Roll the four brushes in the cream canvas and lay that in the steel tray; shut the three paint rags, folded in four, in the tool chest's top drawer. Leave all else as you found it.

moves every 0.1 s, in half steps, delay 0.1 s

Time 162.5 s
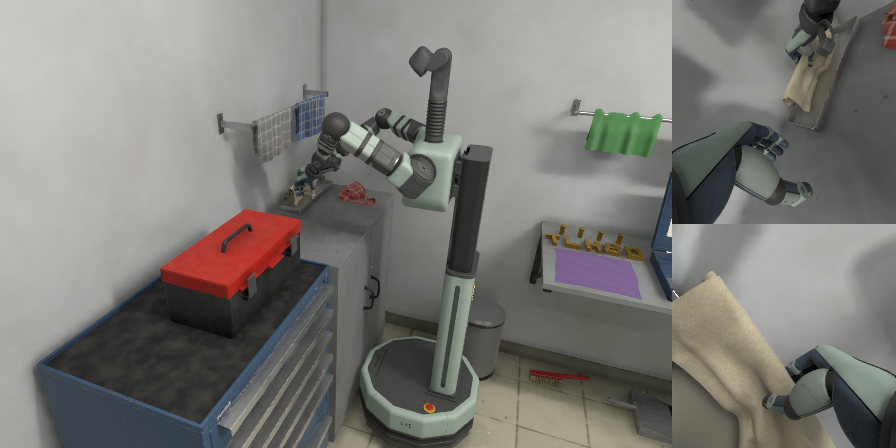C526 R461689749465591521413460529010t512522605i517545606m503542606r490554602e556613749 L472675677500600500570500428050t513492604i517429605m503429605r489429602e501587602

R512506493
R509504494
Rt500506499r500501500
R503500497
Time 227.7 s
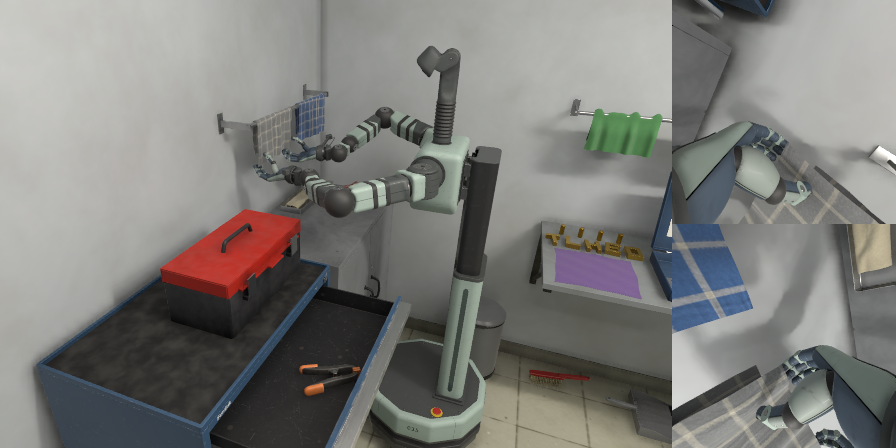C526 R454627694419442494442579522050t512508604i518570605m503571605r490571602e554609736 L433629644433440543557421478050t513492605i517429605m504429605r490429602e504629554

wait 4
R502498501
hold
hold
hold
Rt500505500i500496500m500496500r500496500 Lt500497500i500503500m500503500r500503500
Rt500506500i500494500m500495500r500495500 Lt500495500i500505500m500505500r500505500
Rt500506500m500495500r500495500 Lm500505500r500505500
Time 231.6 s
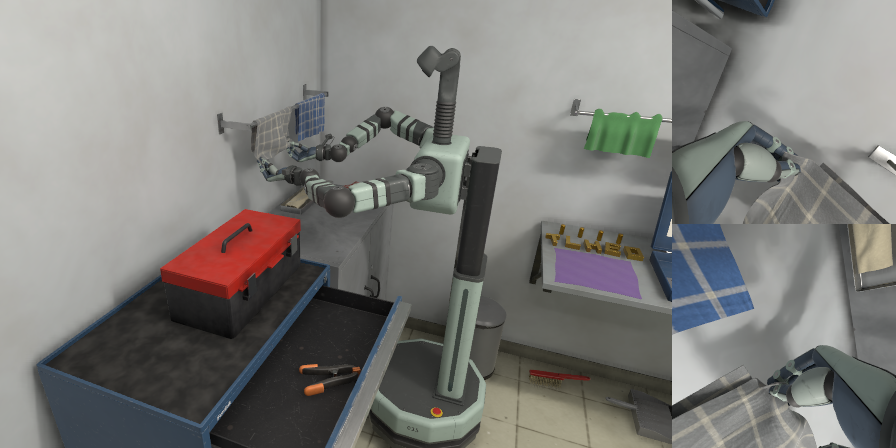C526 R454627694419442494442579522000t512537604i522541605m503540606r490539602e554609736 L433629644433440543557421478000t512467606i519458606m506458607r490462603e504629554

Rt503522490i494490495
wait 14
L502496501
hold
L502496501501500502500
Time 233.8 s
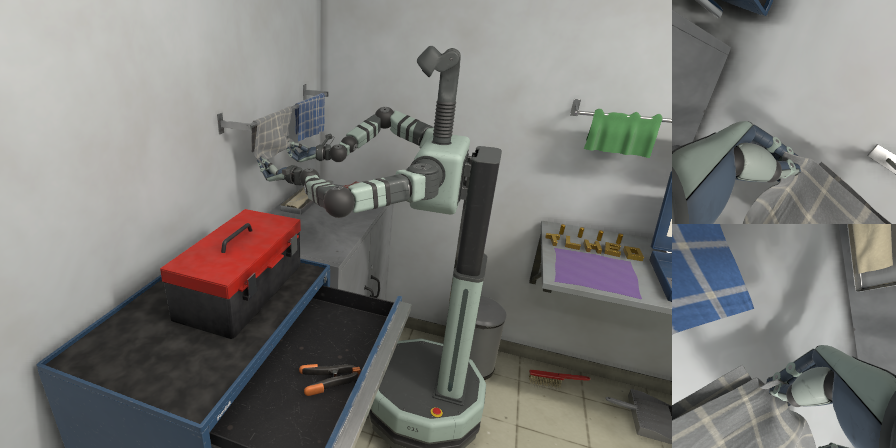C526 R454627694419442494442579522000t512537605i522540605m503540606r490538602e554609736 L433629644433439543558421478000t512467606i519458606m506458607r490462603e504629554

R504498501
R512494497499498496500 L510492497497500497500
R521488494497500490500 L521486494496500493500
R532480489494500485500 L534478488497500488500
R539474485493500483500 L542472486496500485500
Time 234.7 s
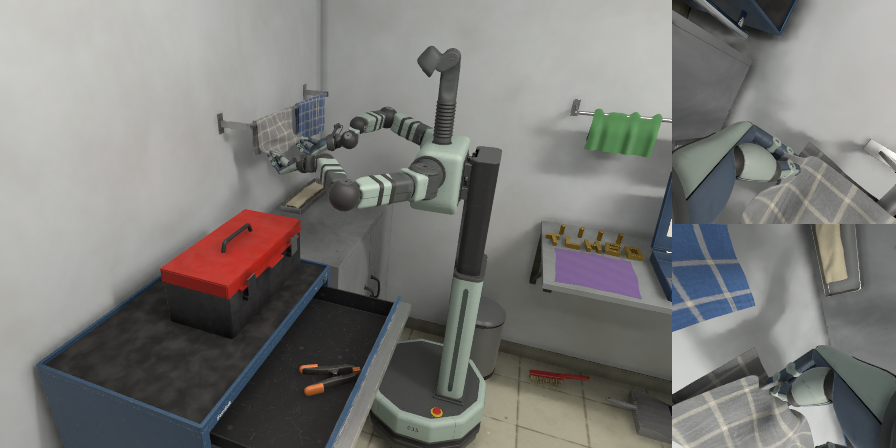C526 R466619689409459497459590515000t512537605i522540605m503540606r490539602e556608738 L445621640424455547543411484000t512467606i519458606m506458607r490462603e508620548

R538466487494502479500 L539468485493500481500
R537462490494502479500 L537464485492500479500e497458518
R535456490492502479500e513436480 L536460486492500479500
R531454491492500479500e524428481 L532456489492498479500
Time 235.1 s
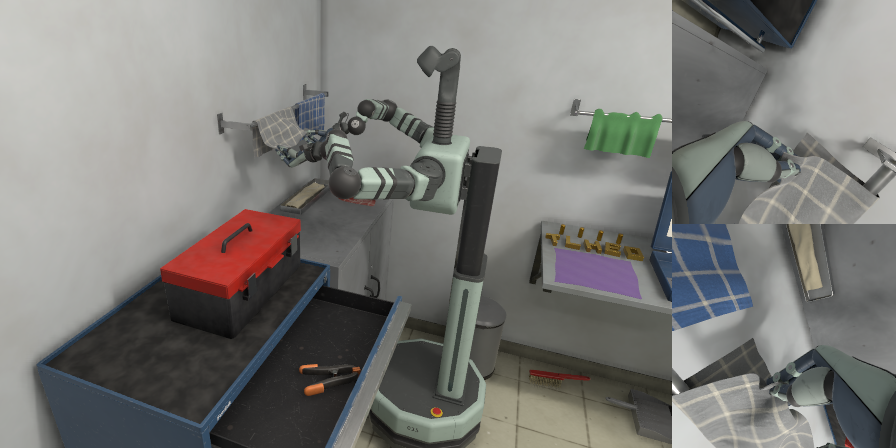C526 R473612687404474499474596510000t512537605i522540605m503540606r490539602e557597734 L453614637419468550530405488000t512467606i519458606m506458607r490462603e508610550

R531454491492500479500e528432480 L532452489490498480500e511432518
R531456491492500479500e528440480 L530452489490498480500e520430511
R531454491493500481500e530444479 L530452489492500477500e524436510
R530456489493500481500e529448477 L530454489492500477500e524442510
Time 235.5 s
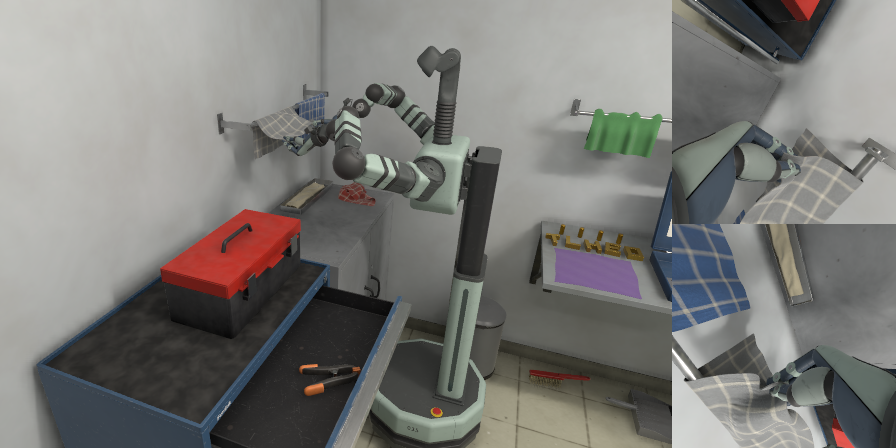C526 R479603685401488500488599504000t512537605i522540605m503540606r490539602e563583729 L459604635415484551515401494000t512467606i519458605m506458606r490462603e512596553

R530458489493500481500e529452477 L532456489492500479500e525444510
R530464489493500481500e529458477 L532460489493500481500e527448509
R532468489493500481500e529462477 L530464489493500481500e529454508
R532470489493500483500e529464477 L531468491493500483500e531454508
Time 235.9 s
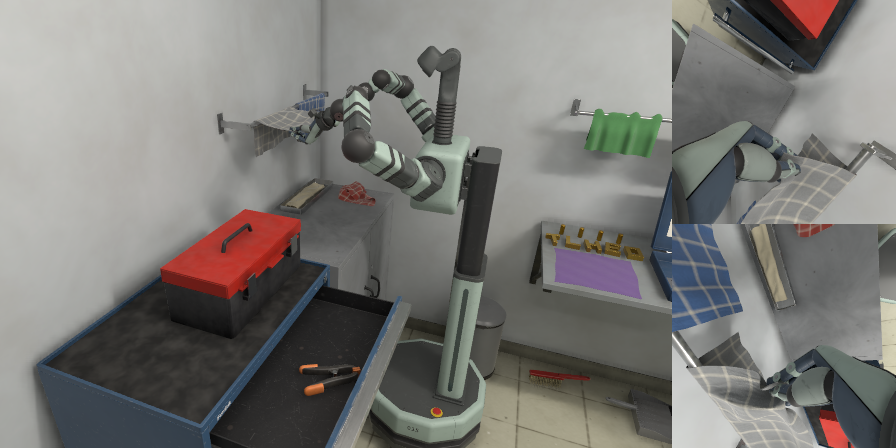C526 R485595682400503501503600499000t512537605i522540605m503540606r490539602e570573725 L465596632414500551500400500000t512467606i519458605m505459606r490462603e518585554

R530472489494500485500e529466477 L533470491493500483500e533456507
R530472489494500485500e527470478 L532470489493500483500e535458507
R531474491496500485500e527472476 L530472489493500483500e537460506
R531478491496500485500e527472476 L531472491494500485500e538460508
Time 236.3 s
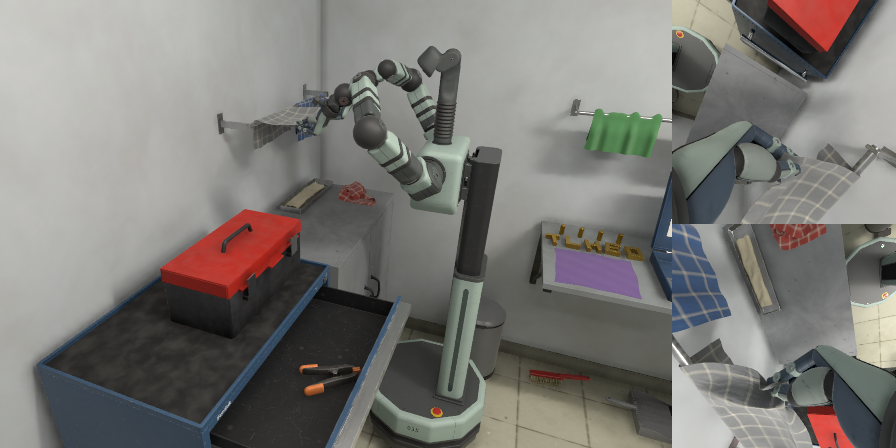C526 R491590680401514501514599495000t512537605i522540605m503540606r490538602e577566720 L472591630415513551487401504000t512467606i519458605m505459606r490462603e526576555

R530482489494500485500e525476478 L531478491494500485500e536466509
R530486489494500485500e524480481 L532482489494500485500e533470507
R531492491494500487500e522484483 L530490489494500487500e529476507
R531496491494500487500e518488489 L530496489494500487500e526480505
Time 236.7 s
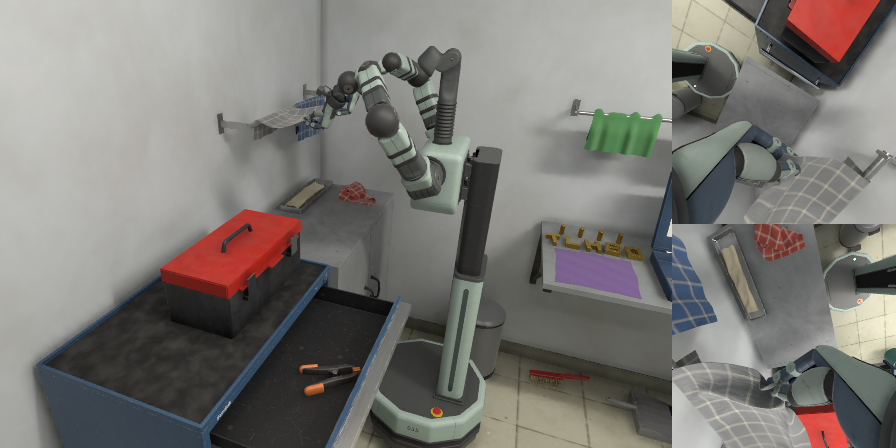C526 R497587678403525500525596491000t512537605i522539605m503540606r490539602e583562716 L478588627417524550477403509000t512467606i519458605m505459606r490462603e534569556

R530498489494500487500 L530498489494500487500e524482504
R528500490497500488500 L531498491494500487500e524484504
R523508494497500488500 L527504492494500487500e518488505
R519516495494500487500 L521512494494500487500e511492503
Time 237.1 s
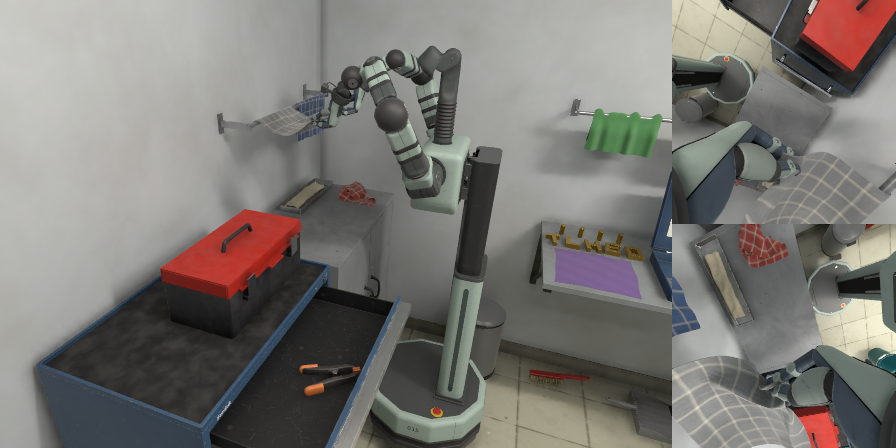C526 R502588676405533499532594488000t512537605i522539605m503540606r490538602e585560715 L483588626419533549468406512000t512467606i519458605m505459606r490462603e538567557

R510530497494500487500 L512526497494500487500e506496500
R502542501494500487500 L506538500494500487500e504500499
R499548502495500489500 L502546501496500487500e499504498
R501548502495500489500 L501548502497500488500
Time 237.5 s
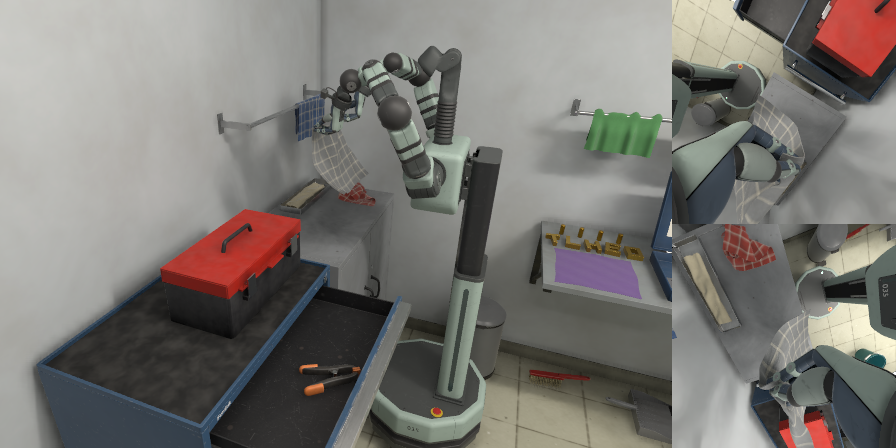C526 R504595675409542498541590484000t512537605i522539605m503540606r490539602e582562716 L485595625423543547459410515000t512467606i519458605m505459606r490462603e540565557

R501548502497500488500 L500550500495500489500
R501548502497500488500 L500550500495500489500
R499550502495500491500 L499550502495500489500
R497550503495500491500 L497550503497500490500
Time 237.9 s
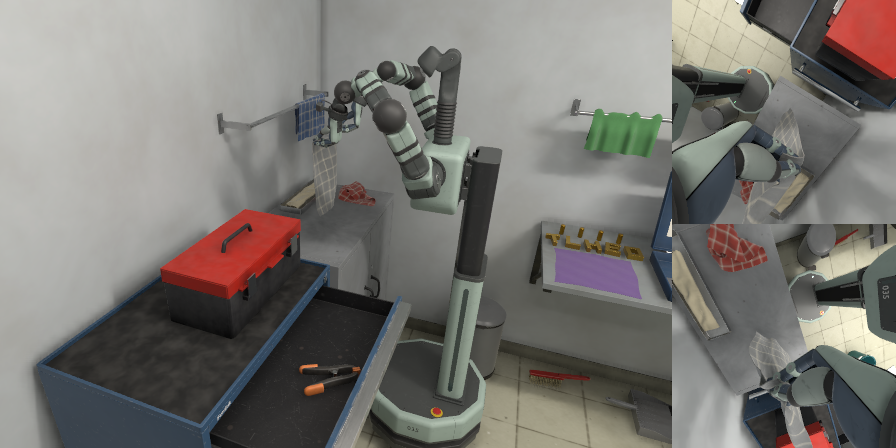C526 R503606675413549497549585482000t512537605i522539605m503540606r490539602e578566719 L485606625427551546452414518000t512467606i519458605m505459606r490462603e537567556

R497548503496500493500 L495550504498500492500
R497548503498500494500 L495550504498500494500
R496548501498500494500 L497550503498500494500
R497550503498500494500 L497550503496500495500
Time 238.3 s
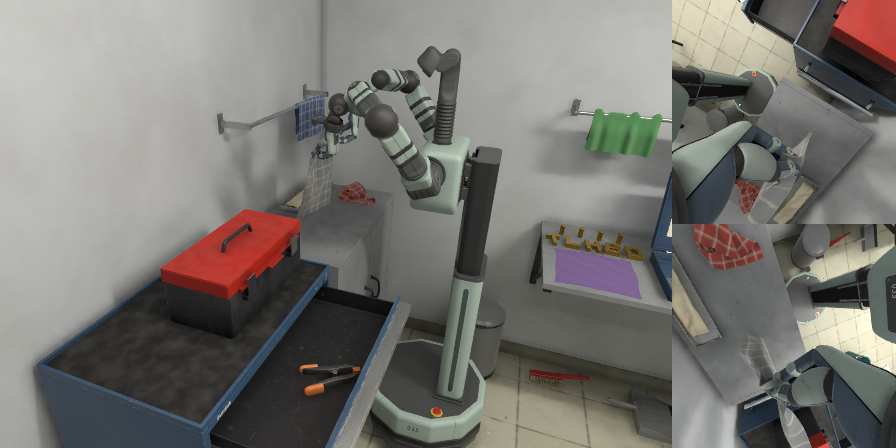C526 R502618676416553496553582480000t512537605i522539605m503540606r490539602e574570723 L483617626430556545447417519000t512467606i519458605m505459606r490462603e532571556

R495550504496500495500 L497550503496500495500
R495548504496500495500 L495548504498502494500
R497538505498500494500 L497538503498500494500
R499526502499498496500 L499528502499500496500
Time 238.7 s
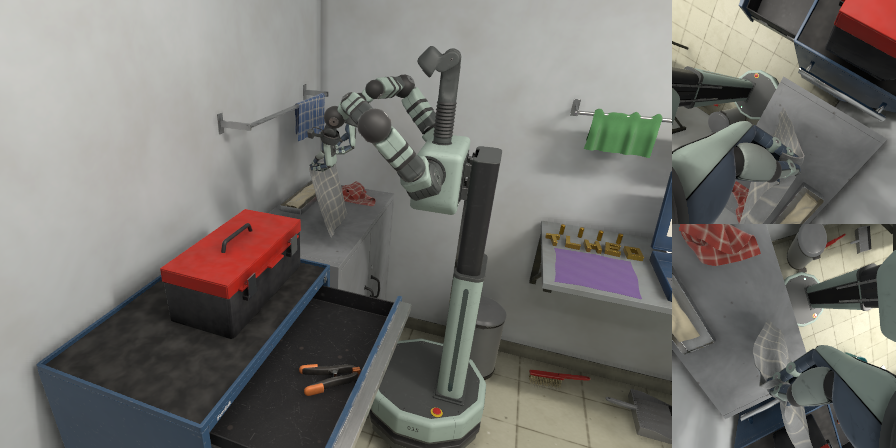C526 R500628677418557495557580479000t512537605i522539605m503540606r490539602e569574725 L481628626433559544443420521000t512467606i519458605m505460606r490462603e527574556

R502512499 L502514501
R504502501 L504502499
hold
hold
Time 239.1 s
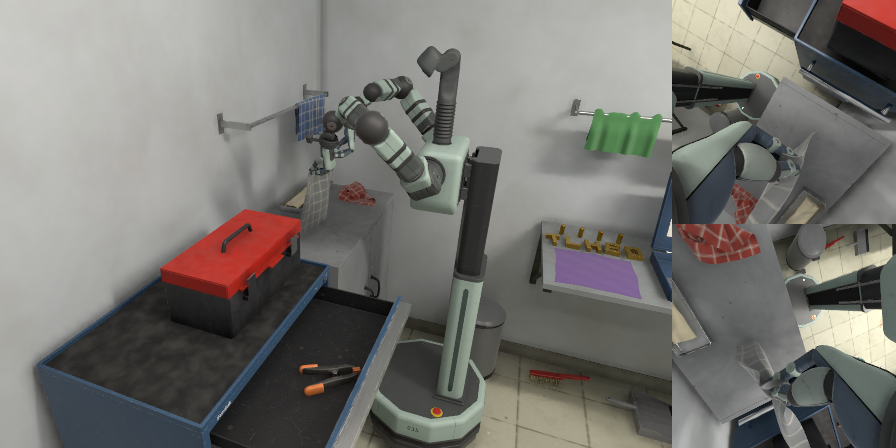C526 R500631677419558494558579479000t512537605i522539605m503540606r490539602e568576726 L481631626433560544442421521000t512467606i519458605m505460606r490462603e526575557

hold
hold
hold
hold
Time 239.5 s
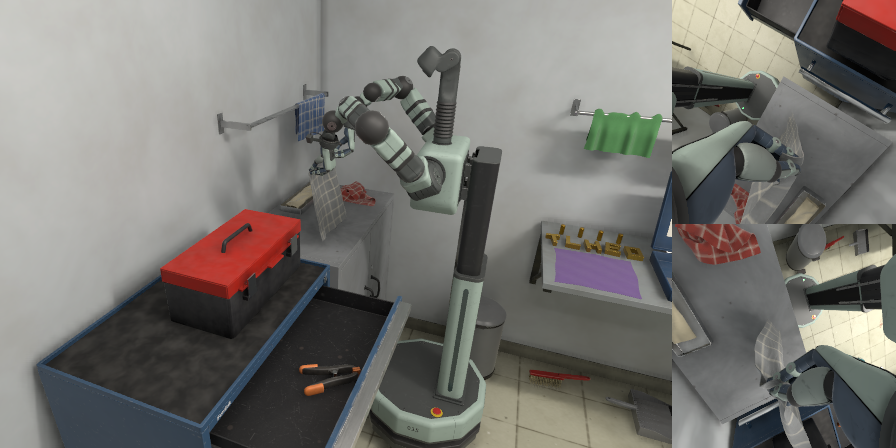C526 R500631677419558494558579479000t512537605i522539605m503540606r490539602e568576726 L481631626433560544442421521000t512467606i519458605m505460606r490462603e526575557

hold
hold
hold
hold
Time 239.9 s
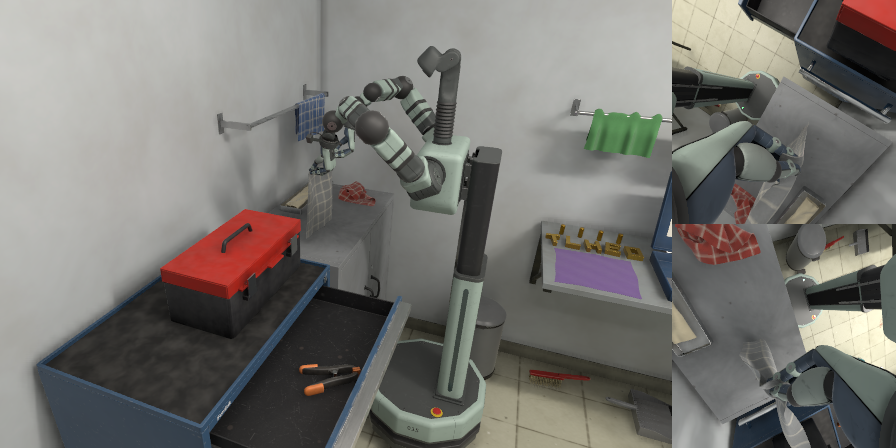C526 R500631677419558494558579479000t512537605i522539605m503540606r490539602e568576726 L481631626433560544442421521000t512467606i519458605m505460606r490462603e526575557

hold
hold
hold
hold
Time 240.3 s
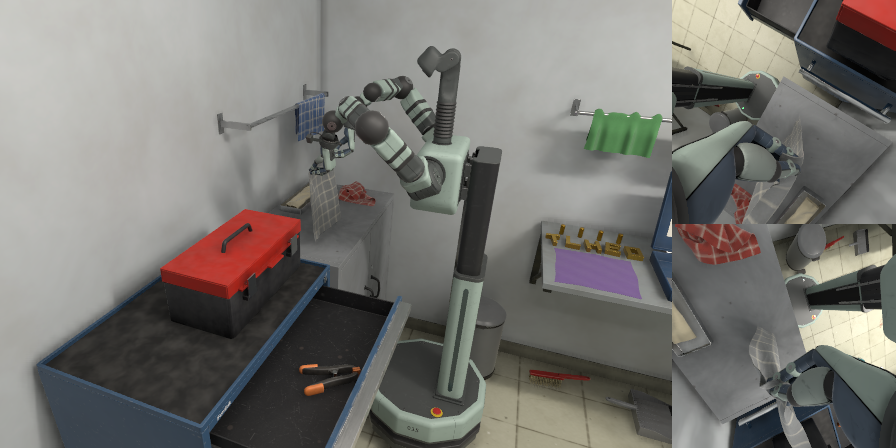C526 R500631677419558494558579479000t512537605i522539605m503540606r490539602e568576726 L481631626433560544442421521000t512467606i519458605m505460606r490462603e526575557

hold
hold
hold
hold
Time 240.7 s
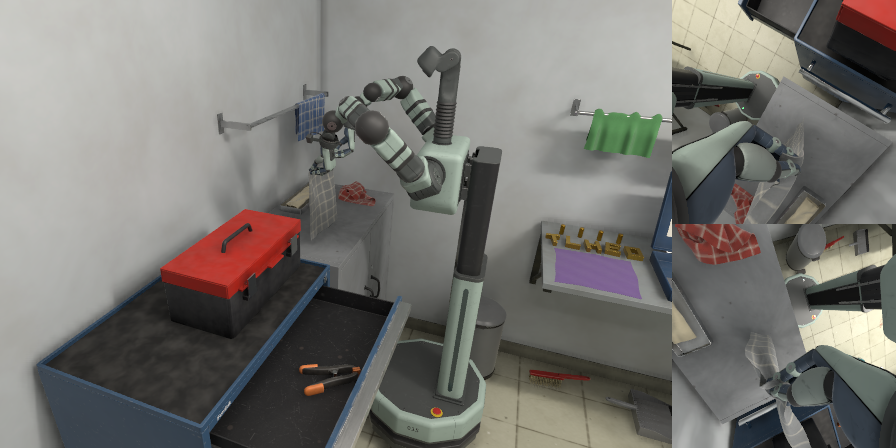C526 R500631677419558494558579479000t512537605i522539605m503540606r490539602e568576726 L481631626433560544442421521000t512467606i519458605m505460606r490462603e526575557

hold
hold
hold
hold
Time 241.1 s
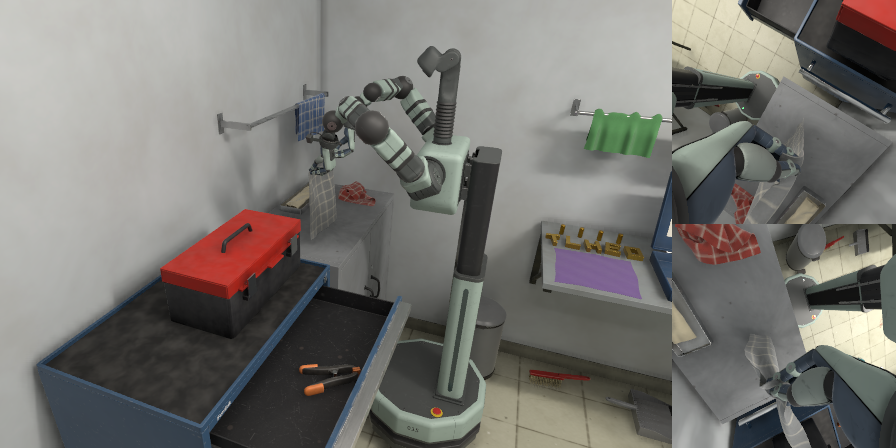C526 R500631677419558494558579479000t512537605i522539605m503540606r490539602e568576726 L481631626433560544442421521000t512467606i519458605m505460606r490462603e526575557

hold
hold
hold
hold
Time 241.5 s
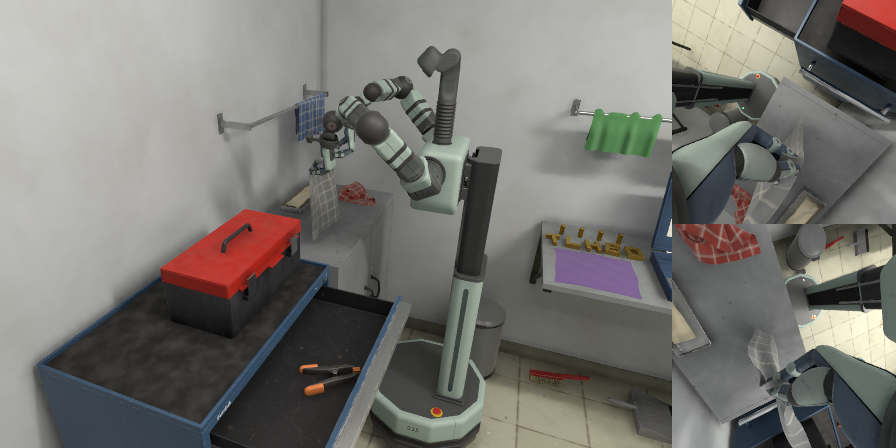C526 R500631677419558494558579479000t512537605i522539605m503540606r490539602e568576726 L481631626433560544442421521000t512467606i519458605m505460606r490462603e526575557

hold
hold
hold
hold
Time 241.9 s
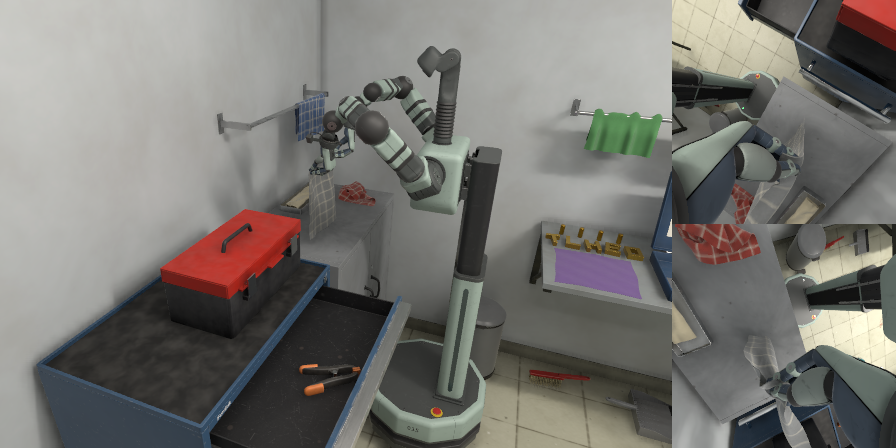C526 R500631677419558494558579479000t512537605i522539605m503540606r490539602e568576726 L481631626433560544442421521000t512467606i519458605m505460606r490462603e526575557

hold
hold
hold
hold
